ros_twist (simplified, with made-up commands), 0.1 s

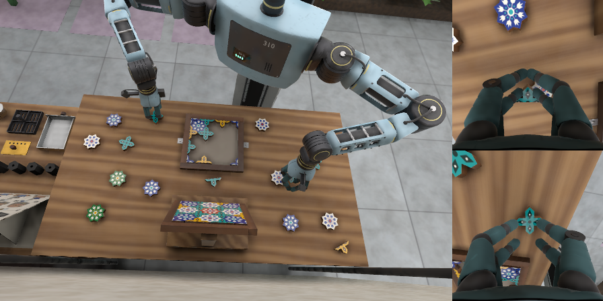R 339 -281 58, 0 0 -100, -83 -56 -1, 27, tips 19 -22 131, 19 22 131, -19 21 131, -19 -21 131. L 363 297 62, 20 5 -98, 21 -98 -1, 0, tips 19 6 131, 19 -7 131, -19 -14 131, -19 15 131. Base. Camera 733 147 897, -41 -12 -91, -44 89 8

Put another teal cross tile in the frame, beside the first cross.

right_twist: {linear: {x: -0.002, y: -0.005, z: -0.015}, angular: {x: 0.03, y: 0.09, z: 0.09}}
right_gripper: {position: 0.027}
right_thumb: {thumb_x: 0.000, thumb_y: 0.000, thumb_z: 0.000}
right_index: {index_x: 0.000, index_y: 0.000, index_z: 0.000}
right_middle: {middle_x: 0.000, middle_y: 0.000, middle_z: 0.000}
right_ring: {ring_x: 0.000, ring_y: 0.000, ring_z: 0.000}
left_twist: {linear: {x: -0.045, y: -0.284, z: 0.008}, angular: {x: -0.01, y: 0.01, z: -1.31}}
left_gripper: {position: 0.000}
left_thumb: {thumb_x: 0.000, thumb_y: 0.000, thumb_z: 0.000}
left_index: {index_x: 0.000, index_y: 0.000, index_z: 0.000}
left_middle: {middle_x: 0.000, middle_y: 0.000, middle_z: 0.000}
left_ring: {ring_x: 0.000, ring_y: 0.000, ring_z: 0.000}
cmd_vel: {linear: {x: 0.000, y: 0.000}, angular: {z: 0.00}}
